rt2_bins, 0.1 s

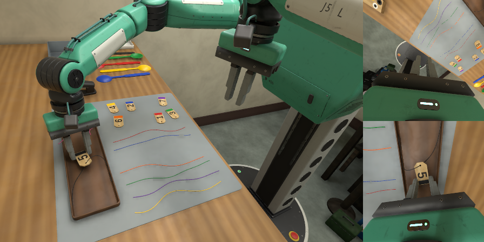R 739 -98 29, -3 13 -99, 99 16 -1, 29. L 433 74 252, 0 0 -100, 41 -91 0, 16. Base. Camera 746 374 483, -43 -67 -60, -88 45 13

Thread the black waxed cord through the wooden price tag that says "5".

0 128 128 126 128 128 128 255 128 128 128 128 128 128 218 128 128 128
